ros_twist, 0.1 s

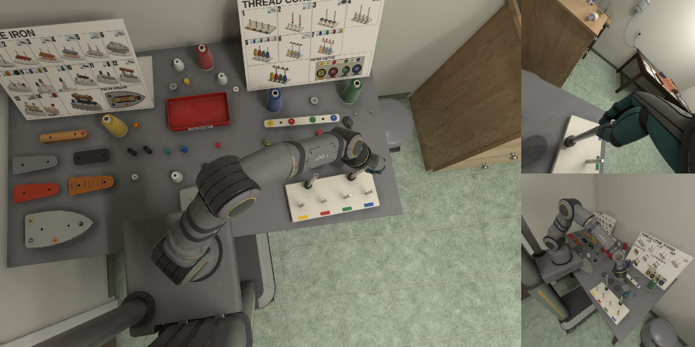R 222 -489 171, 2 2 -100, -39 -92 -2, 4, tips 12 31 103, 17 47 105, 4 50 105. Base. Camera 60 -174 1095, 19 -3 -98, -15 -99 0

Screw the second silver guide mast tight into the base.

twist: {linear: {x: -0.002, y: -0.004, z: 0.006}, angular: {x: 0.00, y: -0.01, z: -2.17}}
gripper: {position: 0.000}
thumb: {thumb_x: 0.000, thumb_y: 0.000, thumb_z: 0.000}
index: {index_x: 0.000, index_y: 0.000, index_z: 0.000}
middle: {middle_x: 0.000, middle_y: 0.000, middle_z: 0.000}
cmd_vel: {linear: {x: 0.000, y: 0.000}, angular: {z: 0.00}}
